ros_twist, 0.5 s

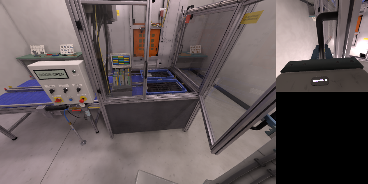R 445 -342 1269, 100 -1 0, 1 100 -1, 18. Base. Head 16 35. Camera 8 175 1615, 78 23 -58, 28 -96 0

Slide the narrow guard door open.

twist: {linear: {x: -0.001, y: 0.000, z: 0.000}, angular: {x: 0.00, y: -0.01, z: -0.01}}
gripper: {position: 0.042}
cmd_vel: {linear: {x: 0.000, y: 0.000}, angular: {z: 0.000}}
head: {pan: 0.00, tilt: 0.00}
